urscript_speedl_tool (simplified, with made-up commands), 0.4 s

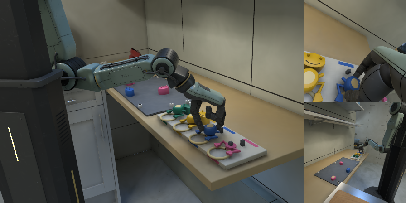R 154 438 881, 4 100 -1, 100 -4 -1, 20, tips 21 29 148, 20 82 149, 8 54 76, -13 51 67. Base. Camera 493, -3 36 93, 100 8 0

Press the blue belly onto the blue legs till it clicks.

speedl(in_tool([0.001, 0.002, -0.047, 0.00, 0.00, -0.01]), a=5)
rq_move(244)
set_thumb([0.000, 0.000, 0.000])
set_index([0.000, 0.000, 0.000])
set_middle([0.000, 0.000, 0.000])
set_ring([0.000, 0.000, 0.000])
set_base([0.000, 0.000, 0.000])
